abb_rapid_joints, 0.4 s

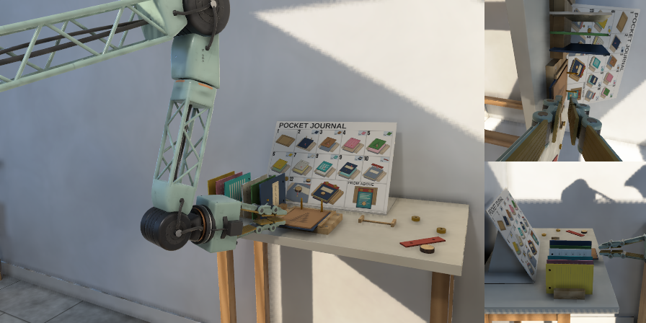R joints 17 69 130 3 -99 -86, 831 -263 56, 92 -34 -17, 15 -10 98, 13. Torso joints 157. Base. Camera -139 -732 423, 85 50 -19, 50 -87 -4
MoveAbsJ [17.0,69.3,130.0,3.1,-99.2,-86.4], vmax, fine, tool0;
g_MoveTo 13.0;
Set_torso [157.5];
Set_base [0.0,0.0,0.0];

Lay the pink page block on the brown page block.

MoveAbsJ [9.0,64.7,133.8,5.8,-91.4,-50.0], vmax, fine, tool0;
Set_base [-0.1,-0.1,0.0];
